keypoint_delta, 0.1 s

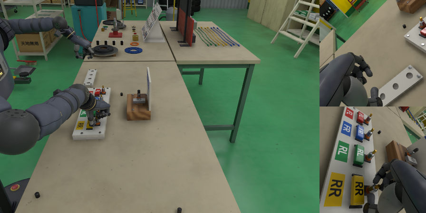R -236 584 809, 2 100 4, 31 -4 95, 12, tips 18 28 106, 17 66 108, 7 44 72, -10 40 62, -22 40 57. L -400 498 1286, 6 100 0, -100 5 2, 14, tips 17 -27 106, 18 -67 108, 7 -44 74, -10 -40 66, -21 -39 60. Base. Camera 621, 2 52 85, 100 -3 0

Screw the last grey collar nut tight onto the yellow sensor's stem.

R503499499504500502487500505t500500500i500500500m499500502r500500502l500500501 L500500500505499499496500500t500500500i499500500m500500500l500500500
